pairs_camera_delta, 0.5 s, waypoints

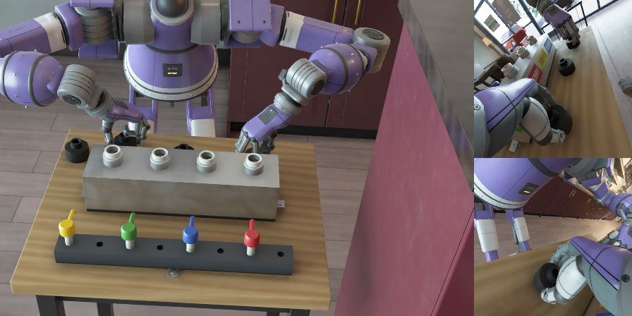R -268 -41 1516, -6 78 63, 85 -30 44, 46, tips 15 16 124, 24 77 125, 6 76 125, -10 40 61. L 45 -7 1500, -6 78 63, 87 -27 41, 46, tips 16 -16 124, 24 -77 125, 6 -76 125, -10 -41 60. Base. Camera 1789, 5 -78 -63

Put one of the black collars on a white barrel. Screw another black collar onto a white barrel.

R: position x=+23 y=-64 z=-87 rotation rx=-1.0 ry=+14.2 rz=+10.9 grip=-14 thumb thumb_x=+1 thumb_y=+11 thumb_z=-1 index index_x=-1 index_y=-8 index_z=-1 middle middle_x=+0 middle_y=-5 middle_z=-1 ring ring_x=+0 ring_y=+1 ring_z=-4 | L: position x=+3 y=-70 z=-89 rotation rx=+1.6 ry=-22.7 rz=-18.4 grip=-14 thumb thumb_x=-1 thumb_y=-10 thumb_z=-1 index index_x=-1 index_y=+4 index_z=+0 middle middle_x=+1 middle_y=+9 middle_z=-2 ring ring_x=+0 ring_y=-1 ring_z=-4
